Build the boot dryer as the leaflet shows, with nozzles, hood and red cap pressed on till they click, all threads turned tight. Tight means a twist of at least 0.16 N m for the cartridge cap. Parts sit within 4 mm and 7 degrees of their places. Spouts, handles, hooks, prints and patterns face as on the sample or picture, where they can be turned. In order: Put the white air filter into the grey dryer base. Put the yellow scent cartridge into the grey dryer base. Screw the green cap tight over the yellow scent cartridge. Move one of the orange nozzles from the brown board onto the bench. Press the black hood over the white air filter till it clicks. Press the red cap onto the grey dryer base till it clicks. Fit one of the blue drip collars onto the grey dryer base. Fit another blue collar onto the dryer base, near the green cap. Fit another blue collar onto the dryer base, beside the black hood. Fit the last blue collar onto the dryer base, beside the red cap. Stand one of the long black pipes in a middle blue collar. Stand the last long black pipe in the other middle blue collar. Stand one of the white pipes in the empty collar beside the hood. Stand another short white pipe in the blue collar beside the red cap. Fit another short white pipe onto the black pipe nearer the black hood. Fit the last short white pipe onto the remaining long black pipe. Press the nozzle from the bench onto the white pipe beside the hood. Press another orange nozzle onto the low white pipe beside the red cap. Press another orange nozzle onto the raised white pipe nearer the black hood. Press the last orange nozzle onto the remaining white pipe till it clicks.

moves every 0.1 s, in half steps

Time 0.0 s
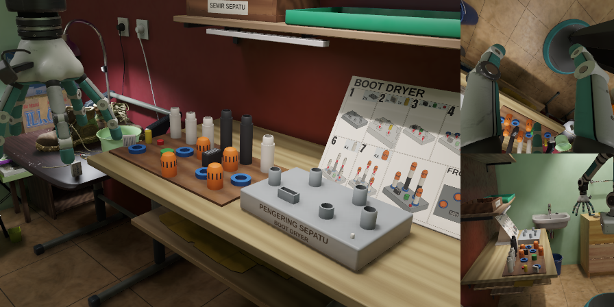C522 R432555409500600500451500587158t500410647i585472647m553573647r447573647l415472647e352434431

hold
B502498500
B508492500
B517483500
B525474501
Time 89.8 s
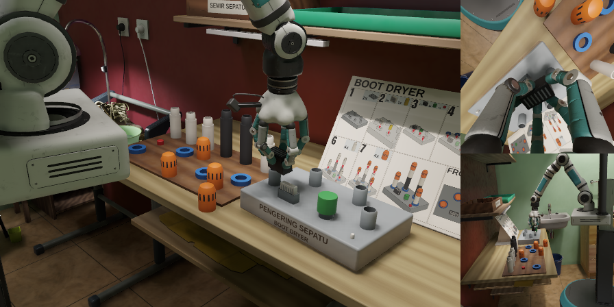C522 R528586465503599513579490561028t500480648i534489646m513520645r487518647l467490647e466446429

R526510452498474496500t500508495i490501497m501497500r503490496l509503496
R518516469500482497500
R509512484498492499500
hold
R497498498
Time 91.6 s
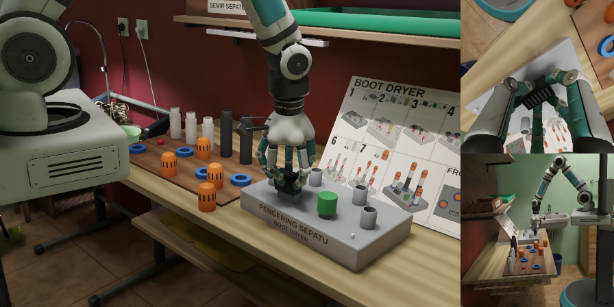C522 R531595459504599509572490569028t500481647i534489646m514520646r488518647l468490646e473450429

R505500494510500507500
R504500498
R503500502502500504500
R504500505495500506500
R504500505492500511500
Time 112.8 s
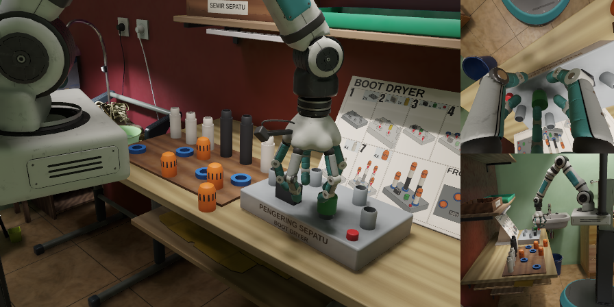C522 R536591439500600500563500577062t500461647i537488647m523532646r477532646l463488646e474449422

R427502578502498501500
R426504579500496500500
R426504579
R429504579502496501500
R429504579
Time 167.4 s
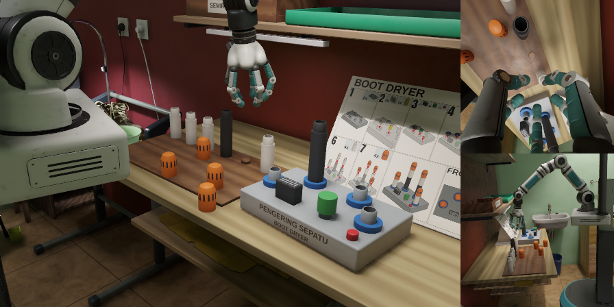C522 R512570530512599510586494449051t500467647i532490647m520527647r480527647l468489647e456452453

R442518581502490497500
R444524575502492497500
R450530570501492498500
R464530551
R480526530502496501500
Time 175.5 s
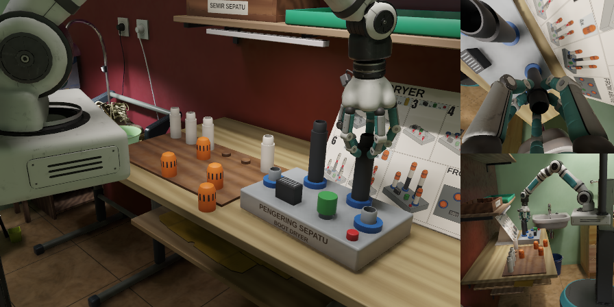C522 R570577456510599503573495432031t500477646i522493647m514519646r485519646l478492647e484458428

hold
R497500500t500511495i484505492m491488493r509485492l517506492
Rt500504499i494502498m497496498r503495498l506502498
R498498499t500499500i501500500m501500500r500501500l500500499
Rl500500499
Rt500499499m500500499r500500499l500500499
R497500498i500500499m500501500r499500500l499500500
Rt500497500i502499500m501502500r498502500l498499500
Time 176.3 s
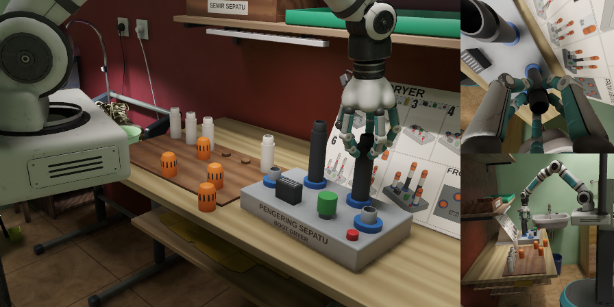C522 R570577456510599503573495432036t500475646i524493647m515521646r484521647l475491647e483458428

R498496499t500493500i508497500m504506500r496505500l493498500
R498478499t500492500i509497499m505507500r496507499l492498499
R497458498500498500500i506498500m504505501r497505500l494499500
R491440506497494500500m502502500r499503500
R482432517497492500500
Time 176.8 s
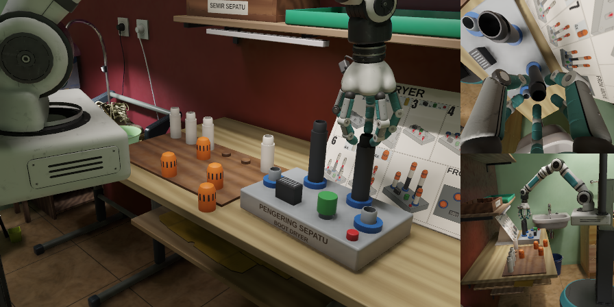C522 R569568457510600503575494434052t500466646i532490647m520528646r480527646l468490647e480455427

R466442545498490499500
R450462570497486498500
R441480586496486499500
R439492592498486499500
R439504592500486500500
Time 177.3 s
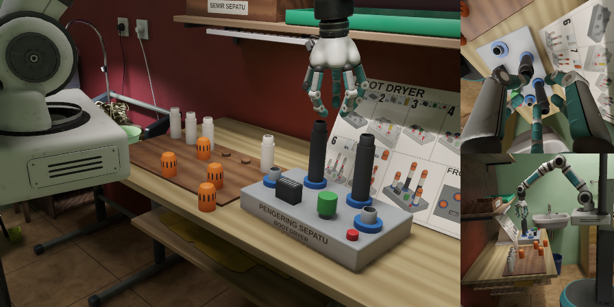C522 R557561475511599501581492443052t500466646i532490647m520528646r480527646l468490647e471450432

R440514590500488500500
R443524590499488502500
R444534588500490503500
R450542587503492502500
R455546586503492502500
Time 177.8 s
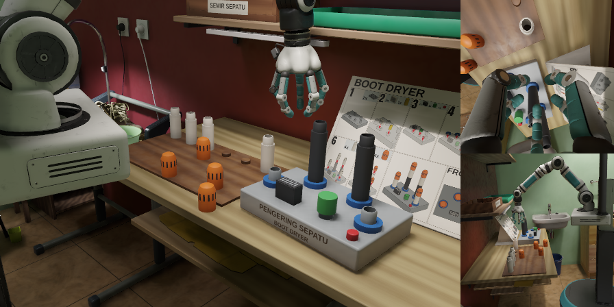C522 R540570502509600502587493452052t500466646i532490647m520528646r480527646l468490647e468453443

R452548584506492502500
R447552578508492499500
R446556569511494496500
R453560560510494497500
R469554542508496499500
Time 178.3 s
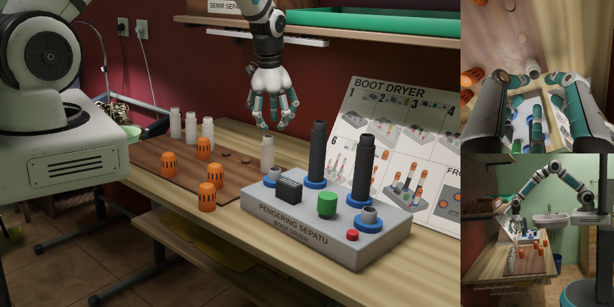C522 R527585522510599509590494457052t500466646i532490647m520528646r480527646l468490647e468459455

R482542524
R494522508
R497506500
hold
hold
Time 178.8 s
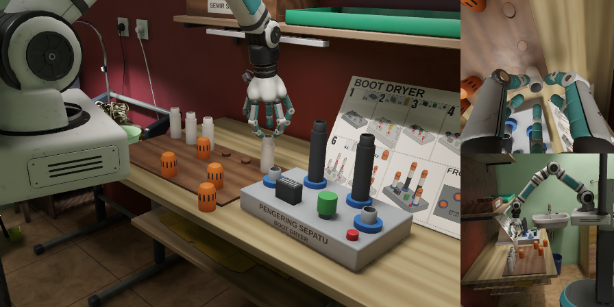C522 R526590524511599510590495457052t500466646i532490647m520528646r480528646l468490647e469462458

R500498497500498500500
hold
R500506497
R497520500502498501500
R497534500
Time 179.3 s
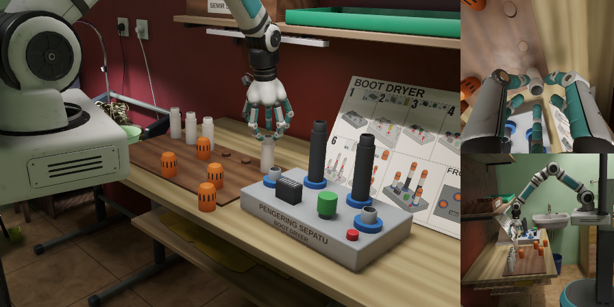C522 R526593525510599511591496458052t500466646i532490647m520528646r480528646l468490647e469463459

R498542499500498500500
R500538497500498500500
R498530499
R501518498
R500508497
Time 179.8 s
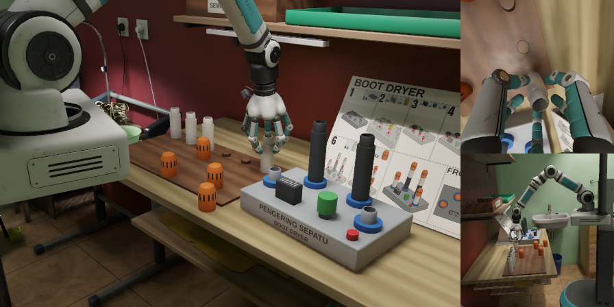C522 R526602525510599511591496459052t500466646i532490647m520528646r480528646l468490647e472468462

R500500497
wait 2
Rt500502501i496501500m499498501r502497500l504501500
R500500497t500504501i494502500m498497501r503496500l505501500
Rt500504500m497496500l505502500
Rt500506500i494502500m496495500r503496500l505502500
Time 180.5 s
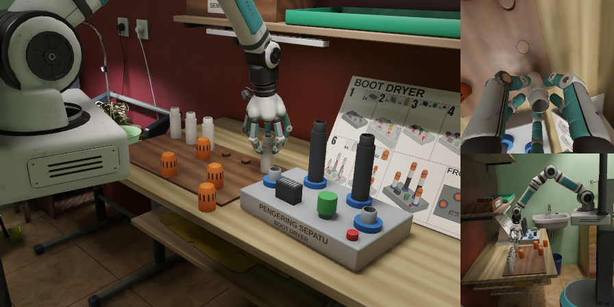C522 R526602525510599511591496459045t500470647i528491647m518525647r482524647l472491647e472468462

Rt500506500i494502500m497495500r503496500l505502500
Rt500505500i494502500m497496500r503496500l505502500
Rt500506500i494502500m496495500r503496500l506502500
R498496499t500503500i499500499m496495500r500499500l501500500
R498486499t500505497i490503495m495493496r505493496l509502496
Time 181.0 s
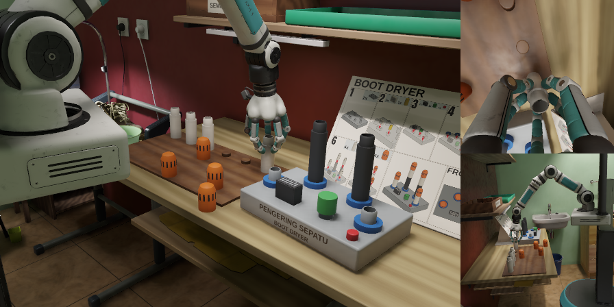C522 R526602525510599511591496459034t500476648i523493648m515520648r485521647l476493648e472468462

R500478497t500511494i482505490m491487491r510487492l517505491
R500482497t500516491i477507487m487482487r514482488l523507486
R500492497t500515492m488483488r513483489
hold
Rl521507488
R499496494
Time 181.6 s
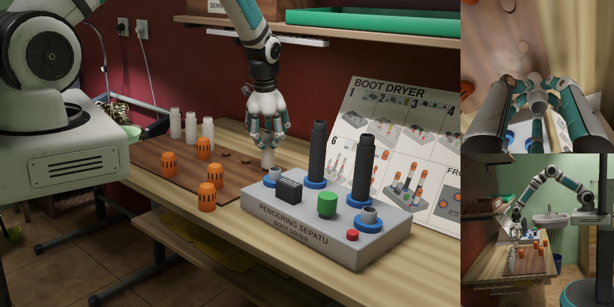C522 R526599525510599511591496459031t500477646i522493647m514519646r486519646l477493647e471467461

R499488484499504502500
R500478467499508502500
R499464444499514502500
R501452426499518502500
R501446416499520502500
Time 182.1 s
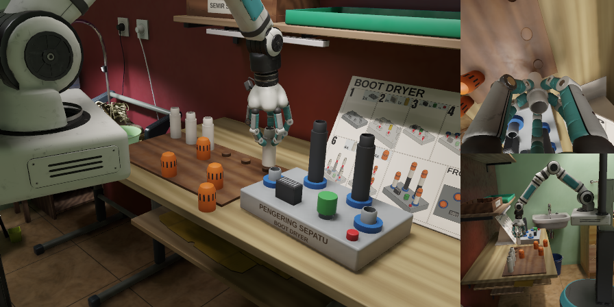C522 R526594516509599509588496452031t500477646i522493647m514519646r486520646l477493647e469460454

R499446412499522502500
R498446409499524502500
R501448408498524503500
R501458408496522502500
R500470413497520500500
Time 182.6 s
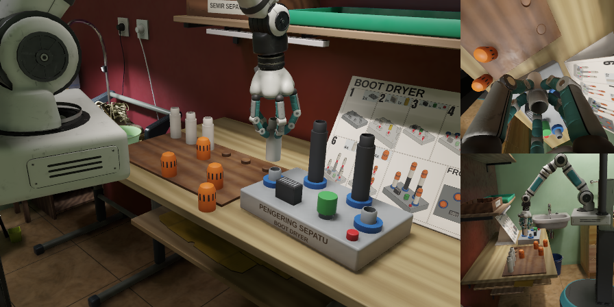C522 R526580493509599507576497435031t500477646i522493647m514519646r486520646l477493647e463448439

R499488432497516500500r512483489l522505488
R499502454499512502500
R500506477
hold
R498498496498500499500
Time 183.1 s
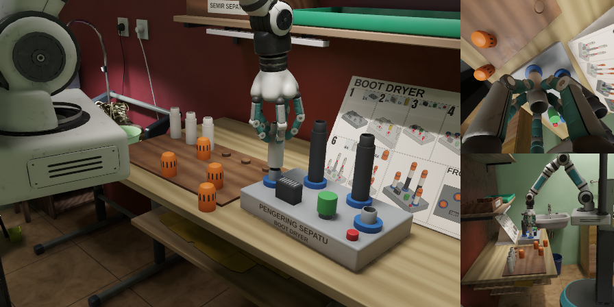C522 R526578480509599504569497427031t500477646i522493647m514519646r486519646l477493647e461445434

hold
hold
hold
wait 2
R501498496i478505488m489483489l521507488
hold
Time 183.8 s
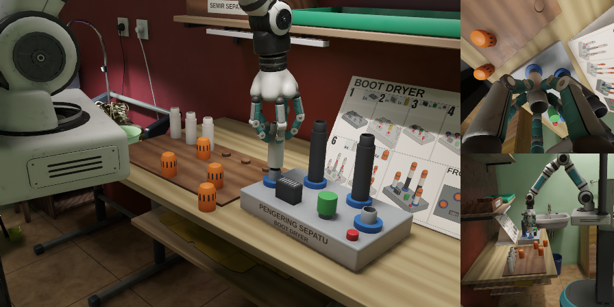C522 R526578480510599504569496427031t500477646i522493647m514519646r486519646l477493647e461445434

hold
hold
R498508499502500501500
R498516499
R500520500
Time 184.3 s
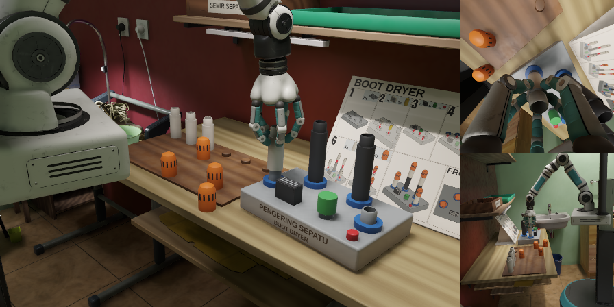C522 R526581480509600504569497427031t500477646i522493647m514519646r486520646l477493647e462446435

R500518497
R500510497
hold
Ri479507488r510483489l522505488
hold
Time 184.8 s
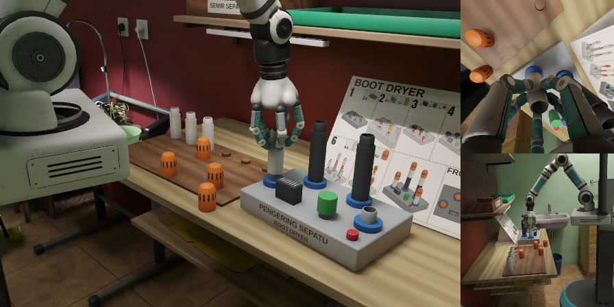C522 R526583480509599504569497427031t500477646i522493647m514518646r486519646l477493646e463447436

R498502499
R498512499
R498522496
R498526496
R498522499
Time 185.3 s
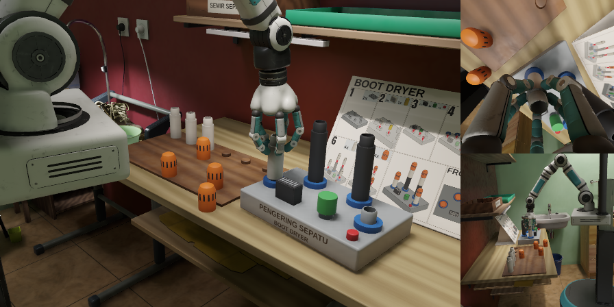C522 R526586480509599504569497427031t500477646i522493647m514519646r486519645l477492646e465448437

R498514499
hold
hold
R500502497t500511495i483504492m492488493r508488494l517505492
R500500497t500504498i494501498m497496498r503496498l506502498
Rt500499500i501500500m500500501r500500499l499500500
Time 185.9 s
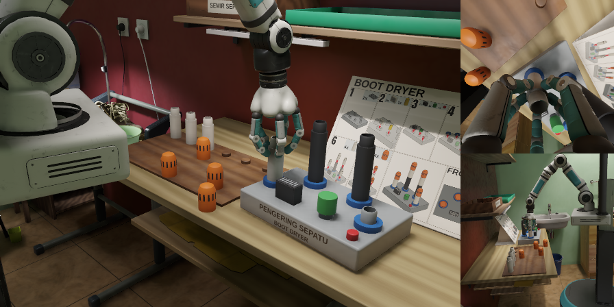C522 R527587480509599504569497427033t500476646i522493647m514520646r485520646l476492647e466449437

R498500499m501500500r500500499
Rt500499500
Ri501500500m500500499r499500500l500500499
Rt500497499i503499499m501502499r498502500l498499499
R498496496t500493500i508497500m504506500r496506501l493497500
R498478496t500493500i508497500m505507500r495508501l491497500
R497458498r497505501l495498500
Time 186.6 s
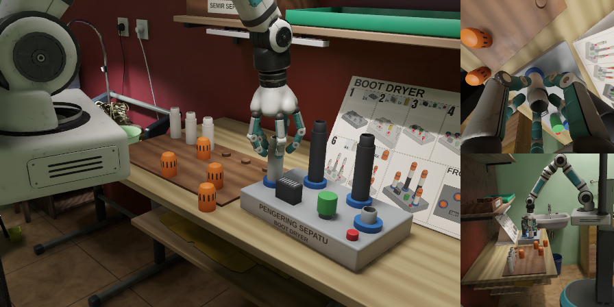C522 R526586480509600504569497427047t500469646i530491647m518525646r481525646l470490646e465448437

R490442503t500498500m502502500r499502500
R482436514500502500500
R467448540
R454468568500502497500
R444486585501502498500
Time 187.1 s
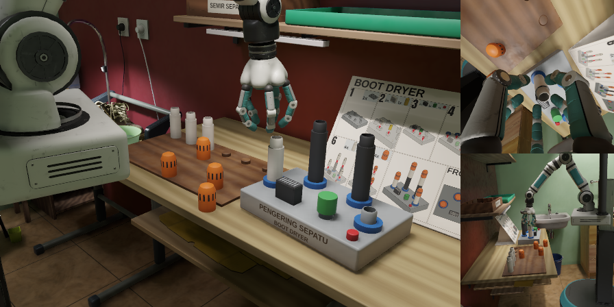C522 R521573486510599504568497427051t500467646i532490647m520527646r480527646l468489646e456443435

R440494590501502498500
R440500590503502500500
R439504592503502500500
R439506592503502500500
R440506590503502500500
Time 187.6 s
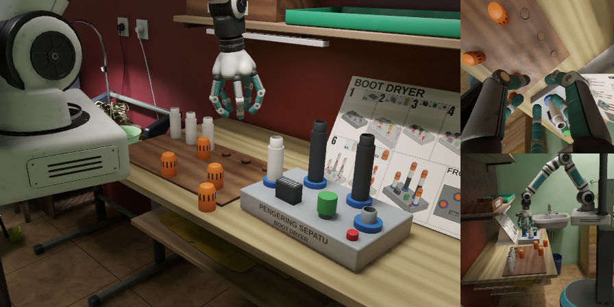C522 R504573514511599505566496425051t500467646i532490647m520527646r480527646l468489646e452446446

R440506590503502500500
R440508590504502498500
R442508591
R442506591503502500500
R442506591503502500500
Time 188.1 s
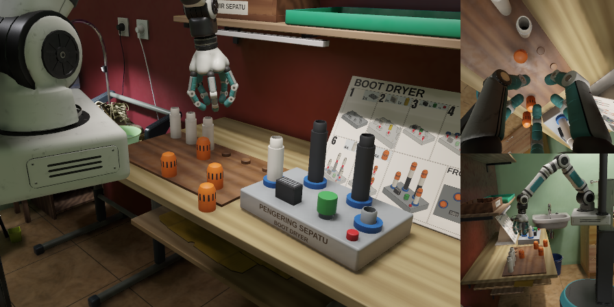C522 R488576539513599506564496424051t500467646i532490647m520527646r480527646l468489646e448453459

R440508590504502498500
R440508590
R440508590503502500500
R442508591503502500500
R442510591503502500500
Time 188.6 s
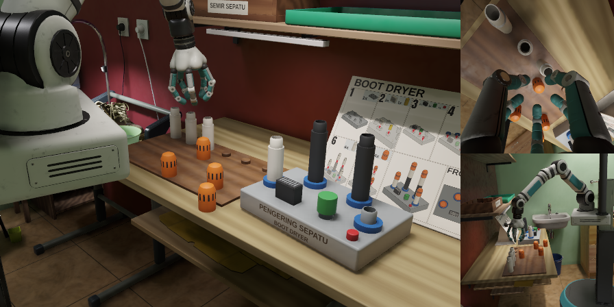C522 R473578561514599507563496422051t500467646i532490647m520527646r480527646l468489646e442464474

R443512590503502500500
R441516588503502500500
R444524585
R450532577501502498500
R465534556500502500500
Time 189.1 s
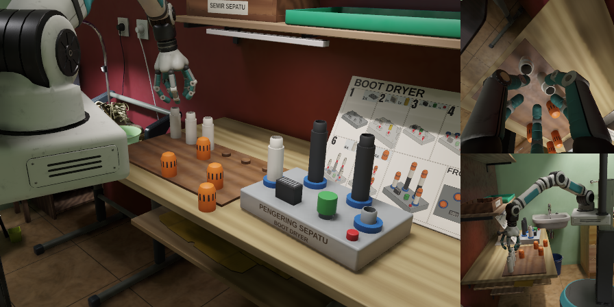C522 R457585588515599507561496421051t500467646i532490647m520527646r480527646l468489646e436484489

R479528534
R492514514
R496502502
hold
hold
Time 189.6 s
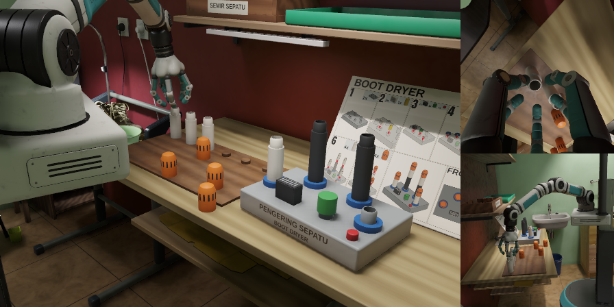C522 R454589593515599507561496421051t500467646i532490647m520527646r480527646l468489646e435492492

R498514503
R495530506499500502500
R495544506496502502500
R498544503
R500540497499500502500
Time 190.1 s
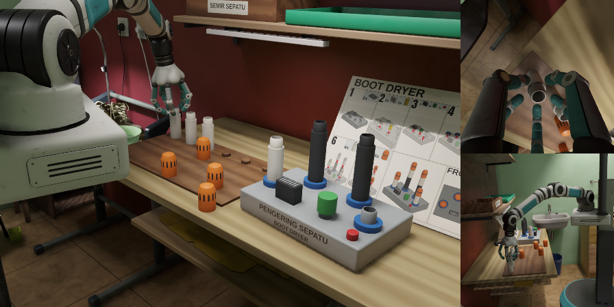C522 R453598594514599505560495420051t500467646i532490647m520527646r480527646l468489646e435501495

R500526497
R501514496
R500502497500500500500
hold
hold
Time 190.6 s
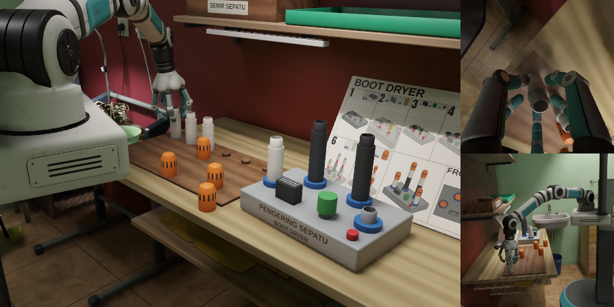C522 R453602594513599505561496421051t500467646i532490647m520527646r480527646l468489646e436504496

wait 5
Rt500503500i496501499m498498500r502498500l503501500
R500498497t500505500i494502499m497497500r503497500l504502500
Ri495501500l504502500
Rt500505500i496501500m498497500r502497500l504502500
Rt500505500i496501500m498497500r502497500l504501500
Rt500505500i495502500m498497500r502497500l504501500
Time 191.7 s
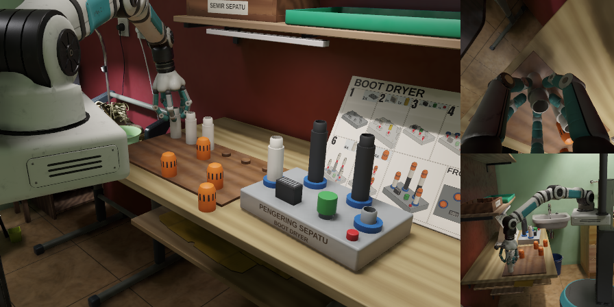C522 R454602594513599505561496421040t500474646i526492646m517523646r483523646l473492646e436504496

Rt500505500m498497500r502497500l504501500
Rt500505500i495501500m498497500r502497500l504501500
R498486496t500499500i499500500m501500500r499500500l504501500
R499476494t500503498i496501498m498497498r502497498l504501498
R500480497t500509495i488504494m493490494r507490494l511504494
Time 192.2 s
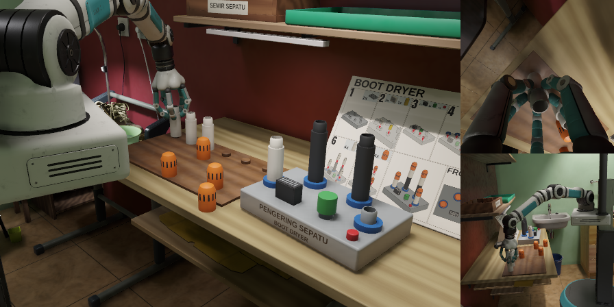C522 R453600594513599505561496421036t500476647i523493647m516522647r484522647l477492647e436502495

Rt500515493i481506490m488484491r512484491l518506490
R500498497t500515493i479507489m487483490r513483490l519506489
Ri480506489
R499494494
R499486482500502500500i481506489
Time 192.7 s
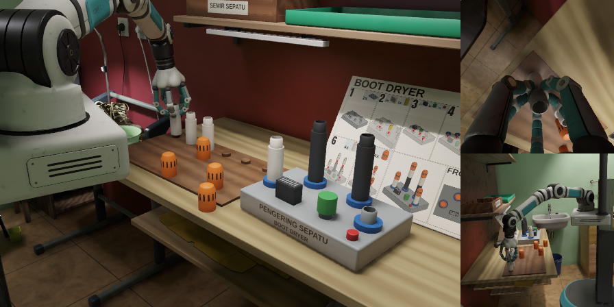C522 R454599594513599505561496421032t500479646i521493646m515520646r485520646l478493646e436502495

R499474462
R502462437500504500500
R509454417500504500500
R523456405498506499500
R539462404498506499500
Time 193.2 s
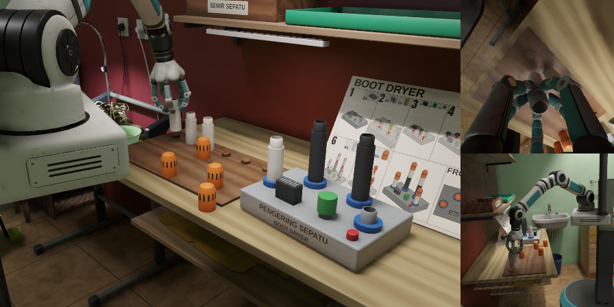C522 R456590577514599504558495419032t500479646i521493646m515520646r485520646l478493646e436478485

R554470408498506499500
R563474412498506499500
R568476416498506499500
R571476418501506498500
R574478418502506497500r514484490
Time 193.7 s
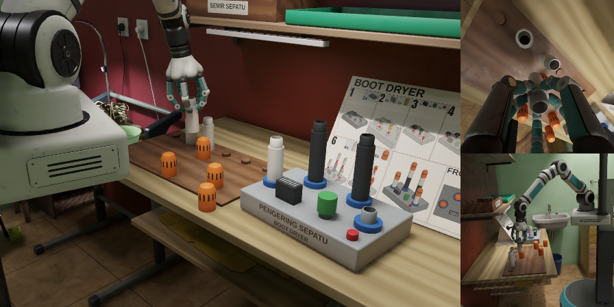C522 R473583555515599504553495416032t500479646i521493646m515520646r485520646l478493646e443462471

R574480418501504496500
R574480421500504497500
R574480421500506497500
R575482419501506496500
R575482419501504496500
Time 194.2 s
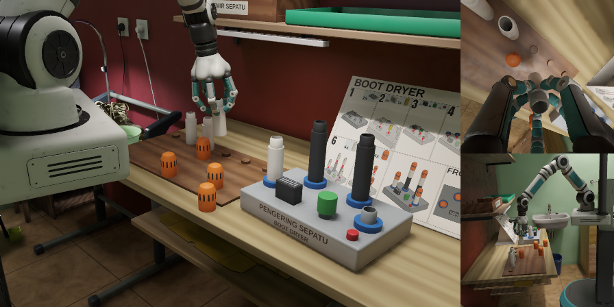C522 R491579536517598504550495413032t500479646i521493646m515520646r485520646l478493646e449453458

R574480421501504496500
R574480421501506496500
R573480419501506496500
R574480418
R574480418502504497500
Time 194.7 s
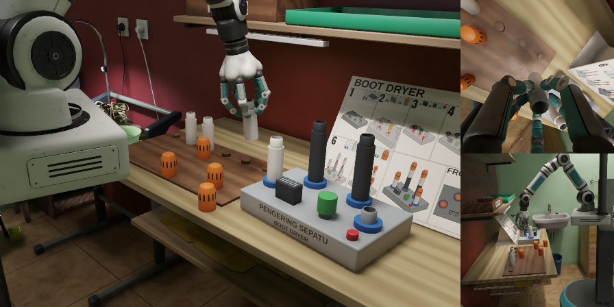C522 R514574513521598505546495411032t500479646i521493646m515520646r485520646l478493646e454447446

R572482417502506497500
R568482416500506497500
R563482412500506497500
R557482408501506498500m487484490r515485489l518506490
R549482402502504501500
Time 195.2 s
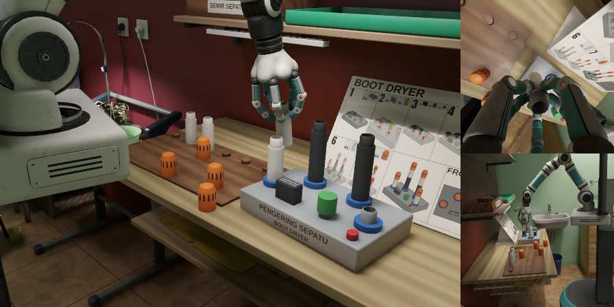C522 R532570490523597505541496409032t500479646i521493646m515520646r485521646l478493646e457444435

R533488395499504504500
R526492392498506506500
R531498396498506506500
R543500400498506506500
R555506404495504506500
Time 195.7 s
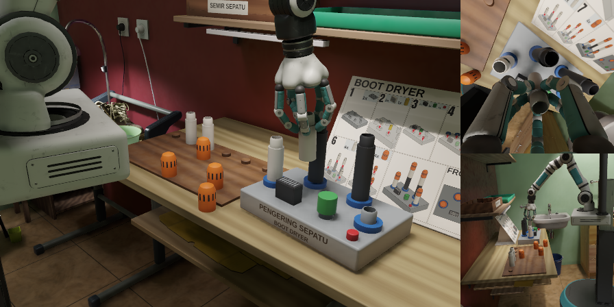C522 R540568466518598504537497407032t500479646i521493646m515520646r485521646l478493646e460442425

R564510408496504505500
R566514412496506505500
R566516415496506505500
R566522422496504505500
R563528430498504503500
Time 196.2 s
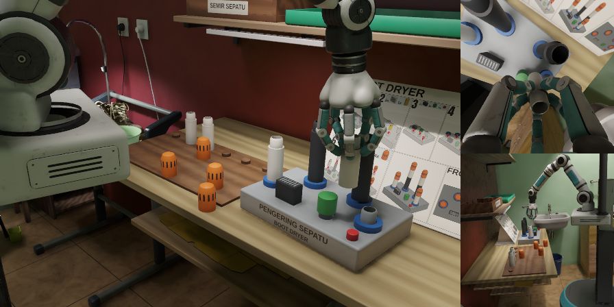C522 R559573440512599501533497406032t500479646i521493646m515520646r485521646l478493646e473448421

R547530448499502502500
R530528467499502502500
R512516484
hold
hold
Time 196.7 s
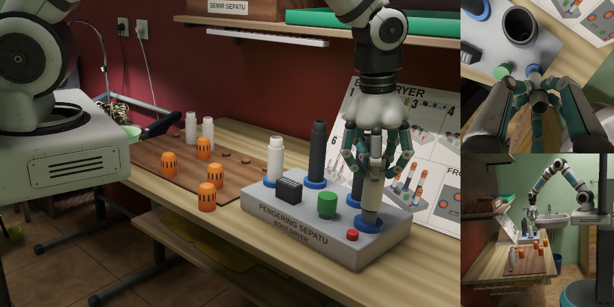C522 R567579432510599500532497405032t500479646i521493646m515520646r485521646l478493646e481454419

hold
hold
Rt500513493i481507489m486484489r514484489
R499500502
hold
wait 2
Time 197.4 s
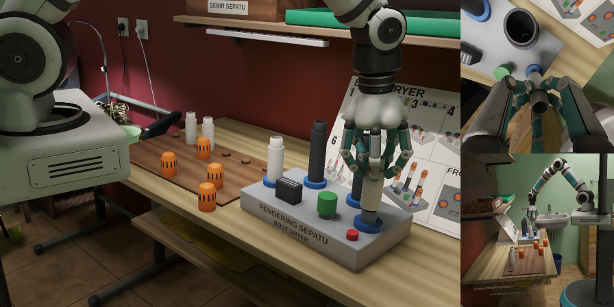C522 R567579433511599500532496405032t500479646i521494646m515521646r485521646l478493646e481454419

R499506502
R500516503
R500526503
R500530500
R498530499
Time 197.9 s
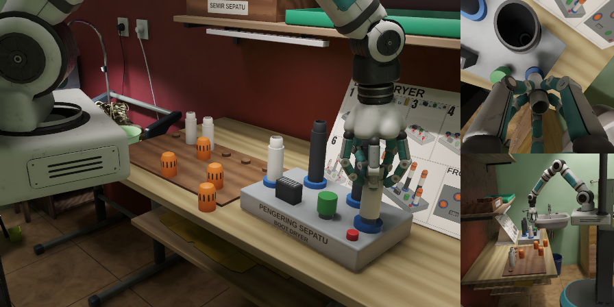C522 R567584433511599500532496405032t500479646i521494646m515521646r485521646l478493646e484456419

R498526499
R498518499
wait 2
R497500500t500510495i485505492m489488492r511488492l514505493
R497498500t500503499i495502498m496496498r504496498l505502498
R498498499t500499500i501500500m501500500r500499500l500499500
